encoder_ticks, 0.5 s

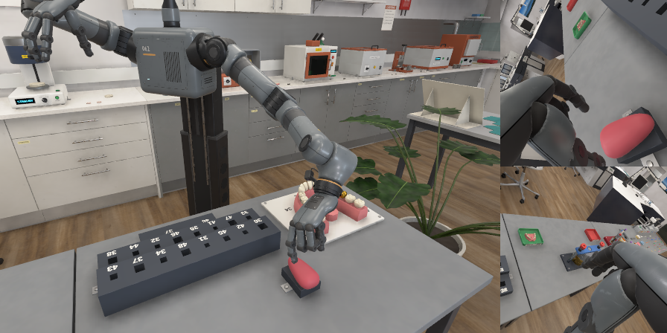R joints 106 40 -63 85 -105 94 -114, 536 67 512, 0 0 -100, 100 0 0, 96, tips 17 -13 122, 29 106 123, 6 107 125, -18 107 121. L joints 4 56 15 62 82 -56 -72, 498 686 106, 20 23 -95, -89 46 -7, 41, tips 17 -7 124, 27 -85 125, 6 -44 75, -13 -41 66. Torso joints 802. Base. Camera 1012 770 571, -82 -37 -44, -42 91 1
3257,2506,1332,3011,859,3116,747,96,17,-13,122,29,106,123,6,107,125,-18,107,121,2095,2691,2222,2758,2985,1408,1230,41,17,-7,124,27,-85,125,6,-44,75,-13,-41,66,802,0,0,2048

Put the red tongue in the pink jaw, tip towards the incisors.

3257,2506,1332,3011,859,3116,746,96,17,-13,122,29,106,124,6,107,125,-18,107,121,2146,2669,2202,2671,2995,1409,1147,41,17,-7,124,27,-86,125,6,-44,74,-13,-41,66,802,0,0,2048
